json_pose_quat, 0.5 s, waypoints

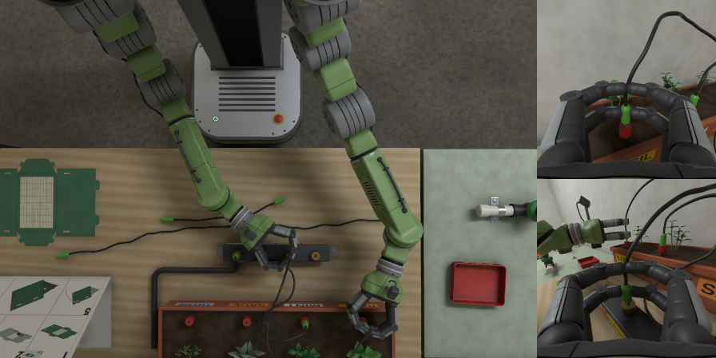R 604 165 105, 64 77 3, 77 -64 -7, 0, tips 18 -8 130, 18 6 130, -18 11 128, -18 -12 129. L 760 334 161, 94 -34 1, -34 -94 0, 0, tips 18 7 130, 18 -7 130, -18 -12 129, -18 11 128. Base. Camera 420 132 1183, -2 -2 -100, 0 100 -2
{"right": {"position": [0.604, 0.165, 0.105], "rotation": [0.326, -0.641, -0.273, -0.639], "gripper": 0.000, "thumb": [0.018, -0.008, 0.130], "index": [0.018, 0.006, 0.130], "middle": [-0.018, 0.011, 0.128], "ring": [-0.018, -0.012, 0.129]}, "left": {"position": [0.760, 0.334, 0.161], "rotation": [0.124, 0.693, -0.124, 0.699], "gripper": 0.000, "thumb": [0.018, 0.007, 0.130], "index": [0.018, -0.007, 0.130], "middle": [-0.018, -0.012, 0.129], "ring": [-0.018, 0.011, 0.128]}, "base": [0.000, 0.000, 0.000]}

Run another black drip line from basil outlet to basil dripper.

{"right": {"position": [0.603, 0.164, 0.082], "rotation": [0.327, -0.641, -0.273, -0.639], "thumb": [0.018, 0.009, 0.117], "index": [0.018, -0.020, 0.109], "middle": [-0.018, -0.012, 0.111], "ring": [-0.018, 0.013, 0.111]}, "left": {"position": [0.758, 0.333, 0.136], "rotation": [0.125, 0.694, -0.123, 0.698], "thumb": [0.018, -0.010, 0.117], "index": [0.018, 0.019, 0.110], "middle": [-0.018, 0.012, 0.111], "ring": [-0.018, -0.012, 0.112]}}
